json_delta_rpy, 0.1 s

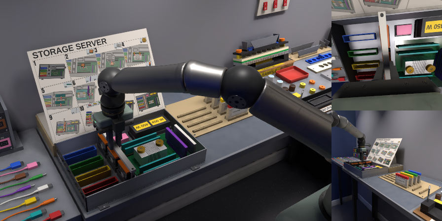R 573 437 86, 0 1 -100, 0 -100 -1, 15. Camera -227 790 825, 68 -46 -57, -53 -85 4

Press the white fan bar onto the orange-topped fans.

{"arm": {"position": {"x": 0.2, "y": 0.0, "z": -2.1}, "grip": 0.00}}
